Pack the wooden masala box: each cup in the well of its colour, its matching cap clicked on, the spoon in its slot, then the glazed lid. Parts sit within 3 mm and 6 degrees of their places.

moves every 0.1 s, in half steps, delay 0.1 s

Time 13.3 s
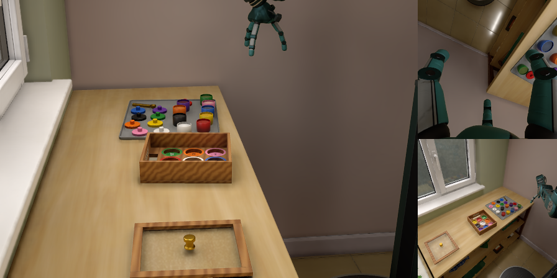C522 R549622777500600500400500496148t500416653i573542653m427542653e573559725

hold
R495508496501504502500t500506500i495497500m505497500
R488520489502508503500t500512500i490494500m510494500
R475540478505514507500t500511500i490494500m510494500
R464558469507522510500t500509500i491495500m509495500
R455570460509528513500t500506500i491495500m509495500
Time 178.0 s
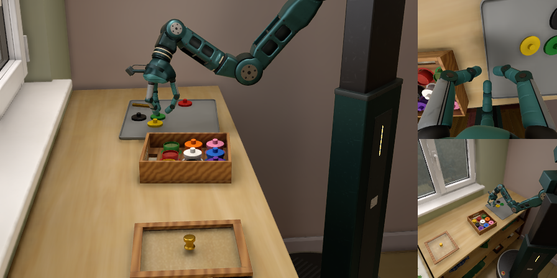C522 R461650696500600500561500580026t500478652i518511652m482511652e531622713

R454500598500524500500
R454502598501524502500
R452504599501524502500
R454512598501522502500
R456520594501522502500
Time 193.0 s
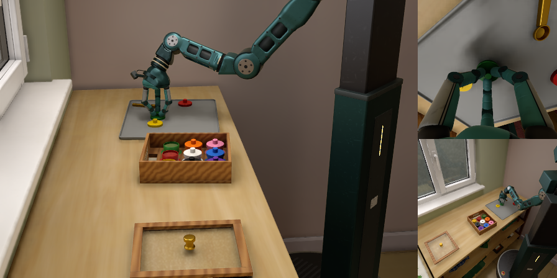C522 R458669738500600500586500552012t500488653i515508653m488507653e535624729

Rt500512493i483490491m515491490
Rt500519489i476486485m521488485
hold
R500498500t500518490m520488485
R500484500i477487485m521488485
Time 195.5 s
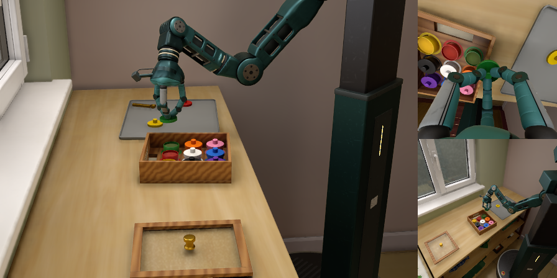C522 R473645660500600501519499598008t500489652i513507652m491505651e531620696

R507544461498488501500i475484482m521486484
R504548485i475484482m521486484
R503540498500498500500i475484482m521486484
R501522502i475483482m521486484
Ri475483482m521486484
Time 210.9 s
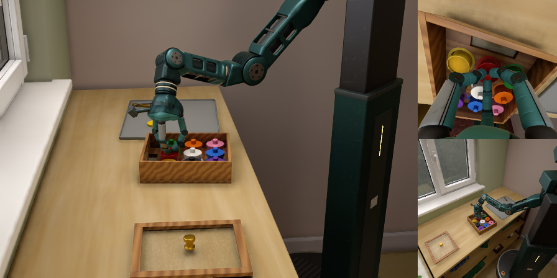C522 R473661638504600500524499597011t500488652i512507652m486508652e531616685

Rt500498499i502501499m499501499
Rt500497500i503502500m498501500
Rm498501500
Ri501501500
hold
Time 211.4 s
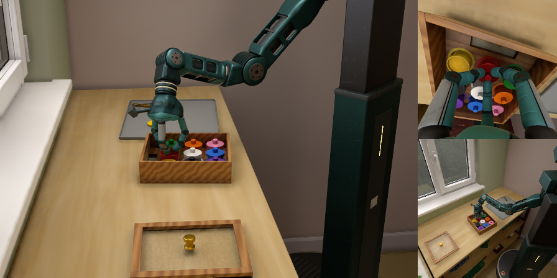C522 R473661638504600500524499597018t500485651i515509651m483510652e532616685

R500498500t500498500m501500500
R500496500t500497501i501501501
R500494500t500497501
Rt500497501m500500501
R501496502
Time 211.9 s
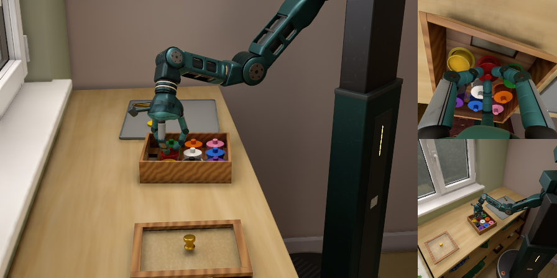C522 R473660638504600500524499597021t500482652i516509652m483510652e531616685

R499484506t500499500
R498472514500502500500t500498500i503501500m498501500
R492464537500508500500t500498500
R488464567501516502500
R484470589501520502500
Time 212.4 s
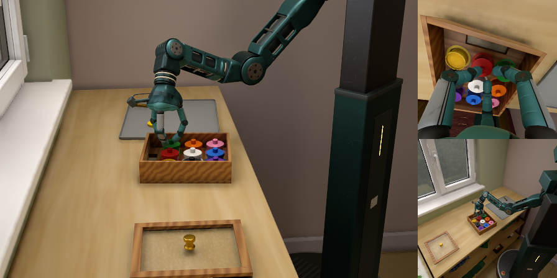C522 R471653645503600500530499596026t500479652i518510652m482511652e531617689

R485482601500522500500
R483490605500524500500
R482496603501524502500
R480498604501522502500
R480500604501522502500
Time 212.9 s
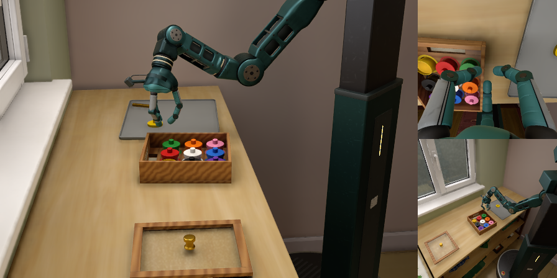C522 R466650673502600499549500587026t500479652i519511652m481511653e531622702

R481500606503524500500
R483500605503524500500
R483502605501524502500
R482506603501522502500
R482514603501522502500
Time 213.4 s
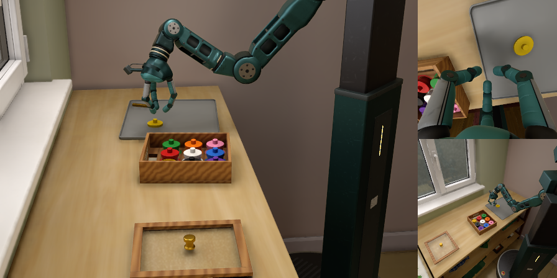C522 R461651701501600500567500575026t500479652i519511652m481511653e531623714

R481520599501522502500
R483536587501520502500
R488546570501516502500
R494548541
R497538517501504502500
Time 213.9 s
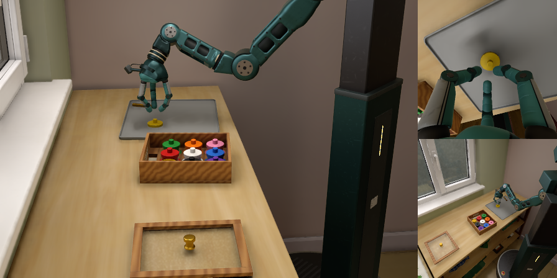C522 R457660721500600500577500563026t500479652i519511652m481511653e532623723

R500524503
R500508500500500500500
hold
hold
R502512499
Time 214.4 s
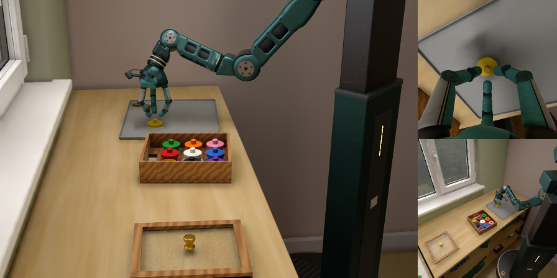C522 R457663721500600500578500563026t500479652i519511652m481511653e533624723

R502524499
R500530497
R499526498
R499516498
hold
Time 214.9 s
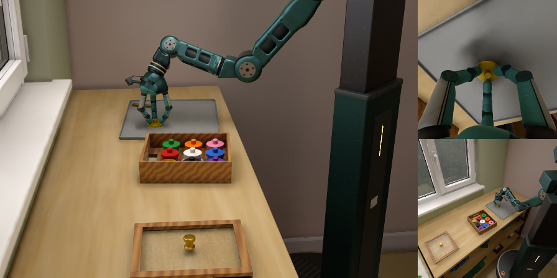C522 R457669721500600500578500563026t500479652i519511652m481511652e534625722

hold
Rt500503500i498499500m502499500
Rt500505500i496498500m504498500
hold
Rt500505500i496498500m504498500
Rt500505500i496498500m504498500
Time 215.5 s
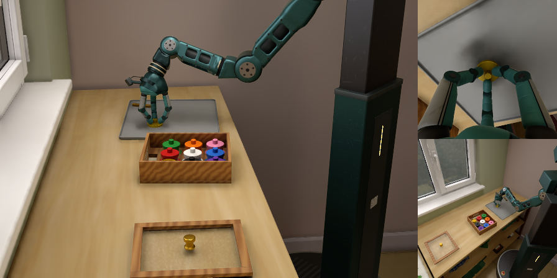C522 R457669721500600500578500563018t500483652i515509652m484509652e534625722

Rt500505500i496498500m504498500
Rt500503500i499500500m504497500
Rt500500499m504497500
Rt500502499i498499499m501499499
Rt500510495i487493493m510494493
Rt500518491i478487486m519489487
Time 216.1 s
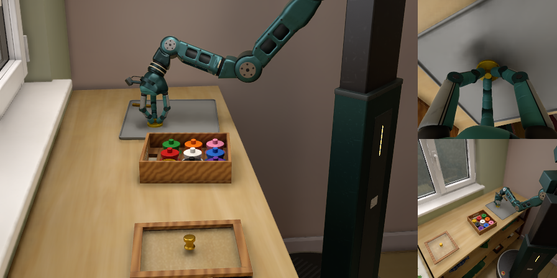C522 R457669721500600500578500563012t500487653i514508653m489507653e534625722

Rt500522487i473484481m525486481
R500498500
R500486500m524486482
R499468498
R500448490500498500500
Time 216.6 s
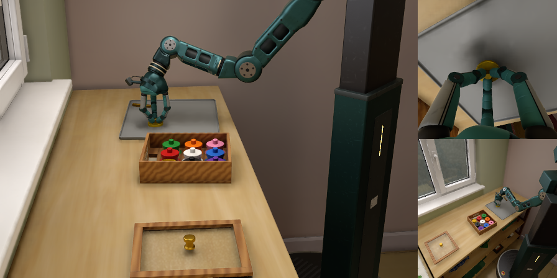C522 R457667721500600500578500563008t500489652i512507652m490506651e534624722

R504436478500496500500
R507438458500494500500
R511446439500492500500
R513456418502488499500
R514468405502484499500
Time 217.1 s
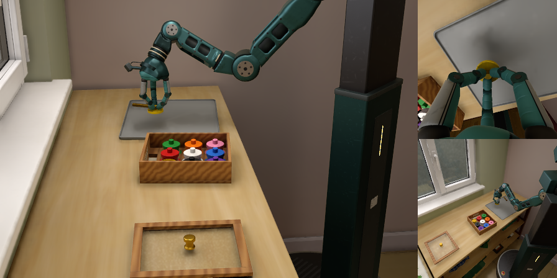C522 R459652710499600500574500567008t500489652i512507652m490506651e531623717

R515480399499484498500
R516490396499484498500
R517496395500484500500
R518498397498484501500
R517500395497484500500
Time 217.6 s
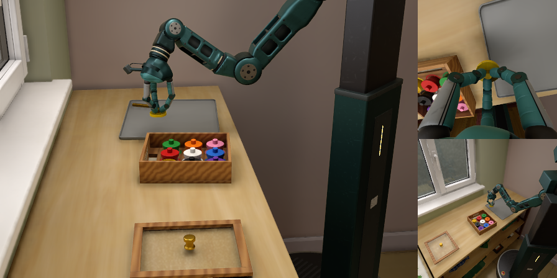C522 R463648683500600501563499577008t500489652i512507652m490506651e532622705

R517500395499484498500
R517500395500484500500
R517500395500484500500
R516500396498484501500
R517502395498484501500
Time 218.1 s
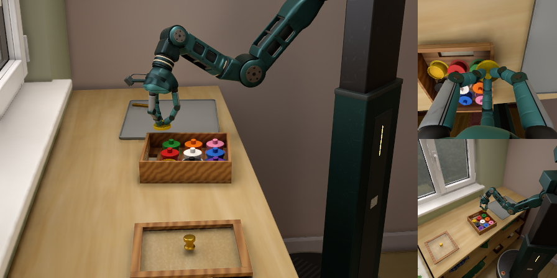C522 R468648655500600501551499586008t500489652i512507652m490506651e532619691

R517504398498484501500
R517506398500484500500
R516512404500484500500
R514520415498486501500
R509526443498492501500
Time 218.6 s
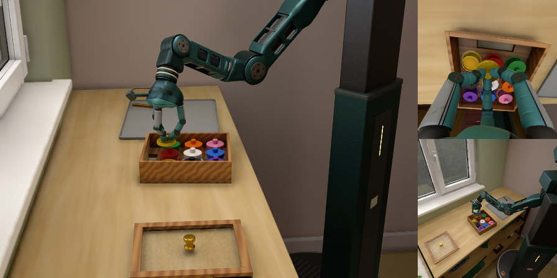C522 R473651629500600501538499592008t500489652i512507652m490506651e532613678

R505526469498496501500
R503518491
hold
hold
hold
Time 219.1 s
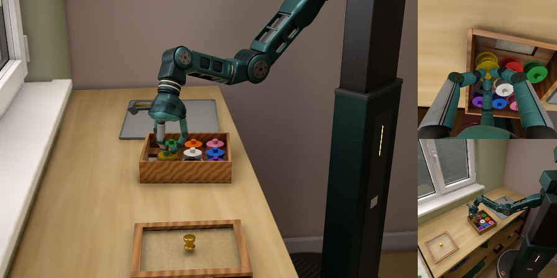C522 R474655623500600500535500594008t500489652i512507652m490506651e533612677

R499512498
R500524497
R500528497
R502528499
R500528500
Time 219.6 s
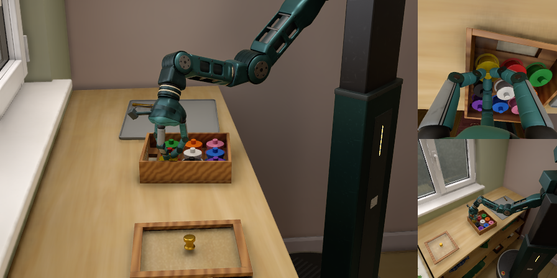C522 R474660622500600500535500593008t500489652i512507652m490506651e533613677

R501526502
R501528502
hold
R501518502
R501508502
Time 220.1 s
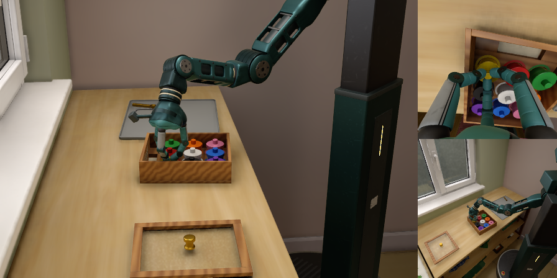C522 R474661622498600499535501594008t500489652i512507652m490506651e533613677

R500492500
R501476502
R500466500
R501472502
R501484502
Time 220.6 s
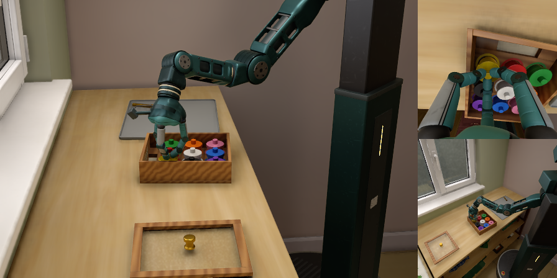C522 R474657622499600500535500594008t500489652i512507652m490506651e533612676

hold
hold
hold
hold
R502508499
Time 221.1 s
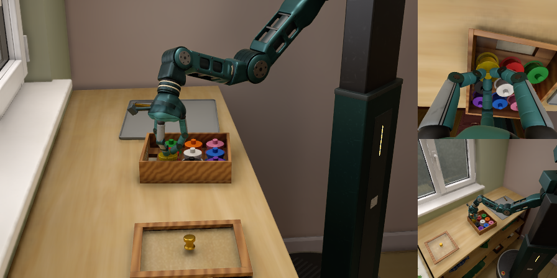C522 R474656622500600500535500594008t500489652i512507652m490506651e532612676

R500520497
R499526498
R500524500t500516491i480488487m519489487
R500514500t500505498i493496497m507496497
Rt500499500i501500500m499500500
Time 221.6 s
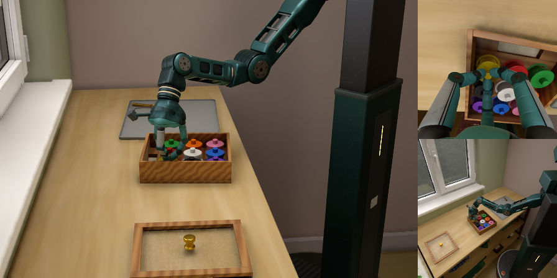C522 R474661622500600500535500594008t500489652i512507652m490506651e533613677

Rt500499500
Rt500499499i501501499m499501499
Rt500498499i501501499m498501499
Rt500496500i503502500m497502500
Rt500497500
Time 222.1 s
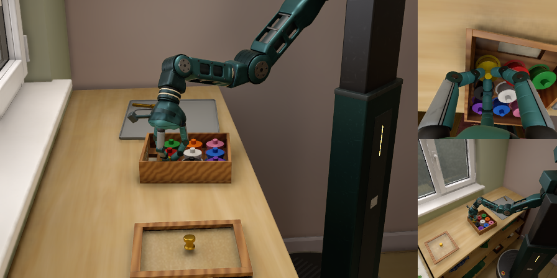C522 R473661622500600500535500594015t500485652i515508652m487508651e533613677

Rt500497500i501501500
Rt500498500m499501500
Rm498501500
Rm498501501
R501498502i501500501
R501496502
R500494500t500499500
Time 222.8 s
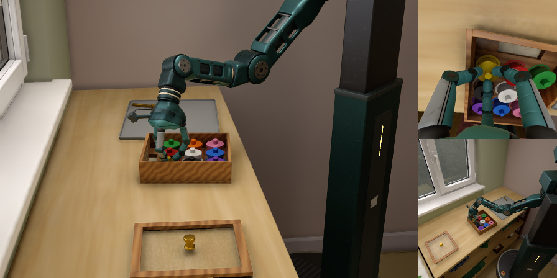C522 R474660622500600500535500594022t500481652i517510652m483510653e533613677

R500496500
R500498500
R500492500
R500480500
R500468500
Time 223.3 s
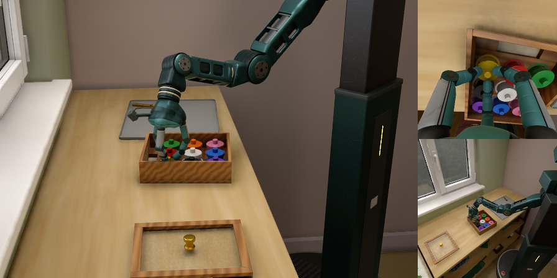C522 R473659622500600500535500594023t500480652i517510653m483510653e533612676

R501462502t500497501i502501500m498501500
R501464502t500491501i507504500m493504500
R500474500t500486501i512507500m488507500
R500486500t500484500i515509500m485509500
Rt500483500i516509500m484509500
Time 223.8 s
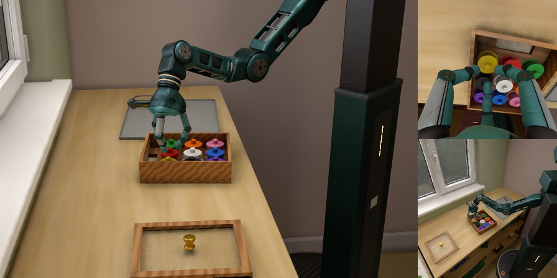C522 R474651622499600500535500594043t500469653i525515653m475515653e532611676

Rt500483500i516509500m484509500
Rt500483499i516509499m484509499
Rt500483499i516509499m484509499
Rt500484500i515509500m485509500
Ri510506500
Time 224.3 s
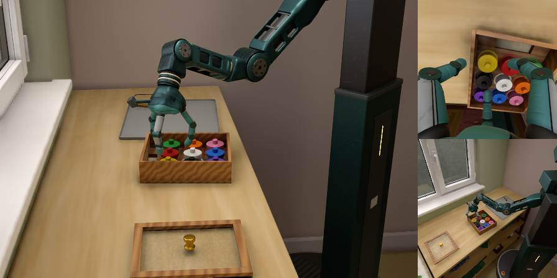C522 R474650622500600500535500594098t500442652i549528652m451528652e532611676

Rt500495500
R500498500
Re497506500
Re496514498
Re495520496
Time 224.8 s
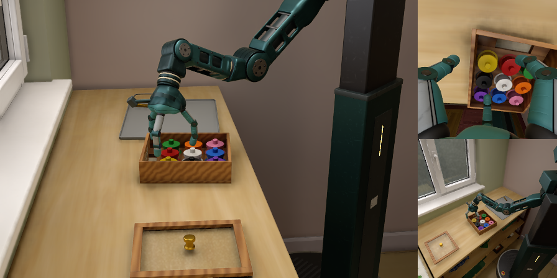C522 R474650622500600500535500594114t500435653i557533653m443533653e531612675

R500498500e492522496
Re491524494
Re491524494
Re491524494
Re491524494
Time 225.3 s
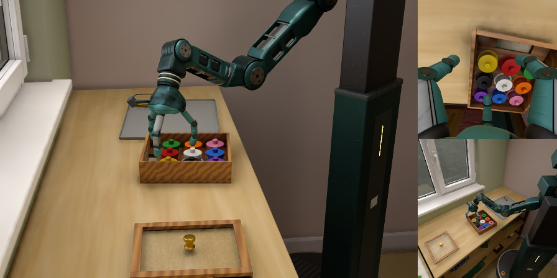C522 R474650622500600500535500594114t500435653i557533653m443533653e529619674

Re488524494
Re490522492
R500500500e491518494
R500500500e492514496
R500502500e496510498
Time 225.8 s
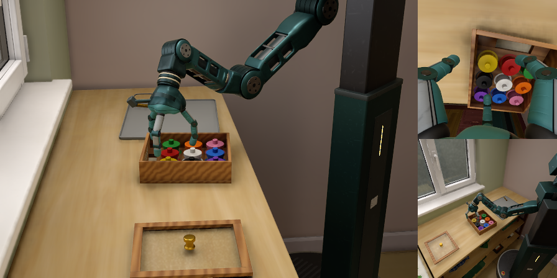C522 R474650622500600500535500594114t500435653i557533653m443533653e527624672

Re497506500
hold
hold
R500500503
R499494513500502500500
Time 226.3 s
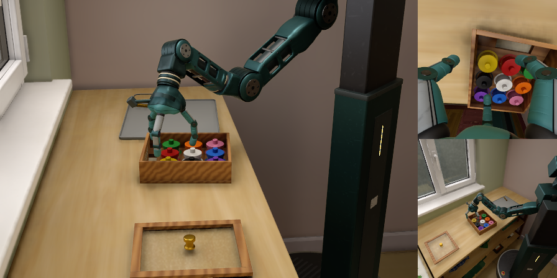C522 R473650622500600500535500594114t500435653i557533653m443533653e527625672

R495488528500506500500
R489488554503510500500
R487490580504514499500
R486494595504518499500
R482496603503520500500
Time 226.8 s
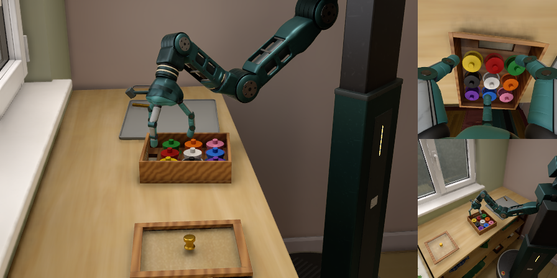C522 R471647638499600502545498589114t500435653i557533653m443533653e525628679

R481498606504520499500
R483500605506520501500
R482502603506520501500
R482500603506522501500
R482500603504522499500
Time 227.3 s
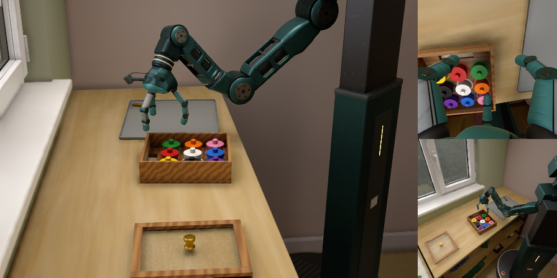C522 R465647666499600506561496579114t500435653i557533653m443533653e523633693

R483500605504520499500
R483500605506520501500
R480500604506520501500
R482500603506520501500
R482500603504520499500
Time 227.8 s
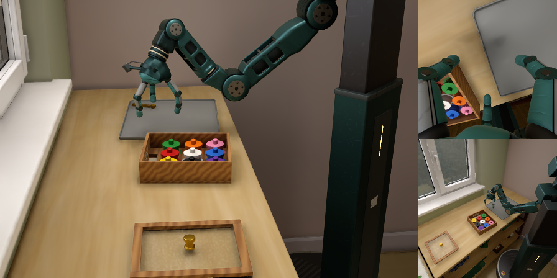C522 R460647694500600510575494566114t500435653i557533653m443533653e521634706

R483500605504520499500
R482500603506520501500
R482500603506520501500
R482500603506520501500
R481500606506520501500
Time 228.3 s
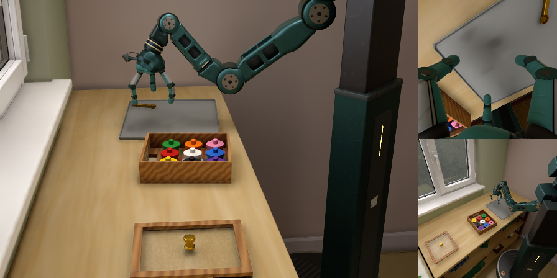C522 R455647721502599513586491551114t500435653i557533653m443533653e519632719

R480500604506520501500
R480498604506520501500
R482500603506520501500
R483502605506520501500
R484508604506520501500
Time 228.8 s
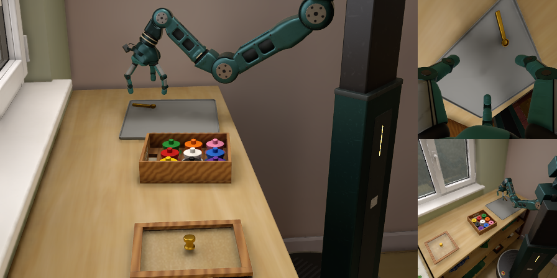C522 R450648749505598517594489533114t500435653i557533653m443533653e516626732

R482514603504520502500
R483524597504520502500
R485540584506516501500
R489552564504512502500
R494552536
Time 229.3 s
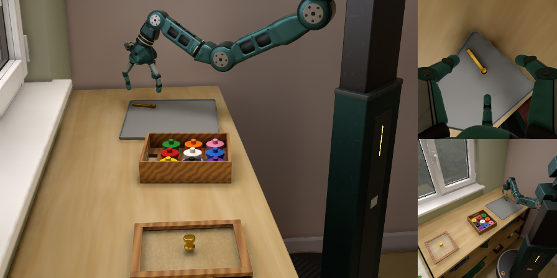C522 R446656773508598519598489517114t500435653i557533653m443533653e516621742

R498540514501502502500
R498522501
R499508498
hold
hold
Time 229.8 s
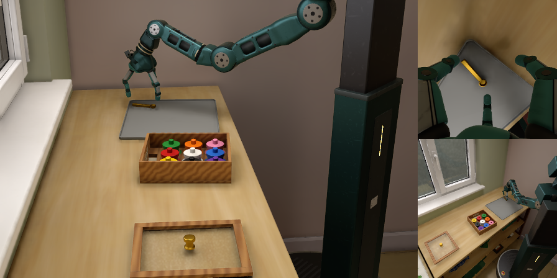C522 R445662775507598519598490516114t500435653i557533653m443533653e517622742

R492502503502498503500
R485506506503494508500
R480508509504492509500
R478512510504492509500
R484514509503494508500
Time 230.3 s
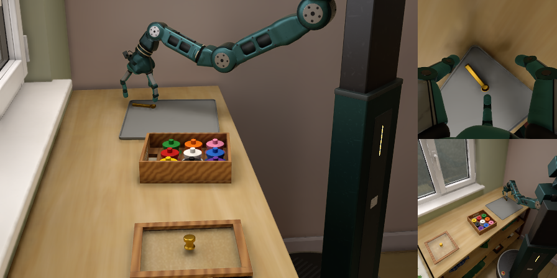C522 R441663776500598522598495521114t500435653i557533653m443533653e517622743

R493518505
R500518500
R504514499
R509508496
R514502495
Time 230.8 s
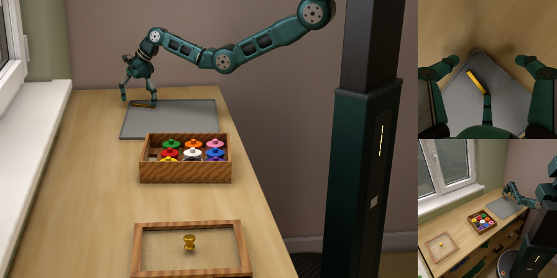C522 R441667777499597522597496522114t500435653i557533653m443533653e519624743

R517500496
R517500496
hold
R504498499
R500490500
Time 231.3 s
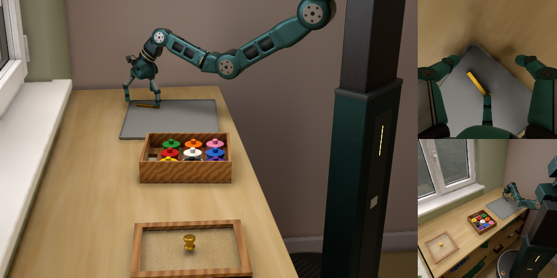C522 R444667776498597522597496522114t500435653i557533653m443533653e521628742

R498484501
R498478501
R500478500
R500486500
hold
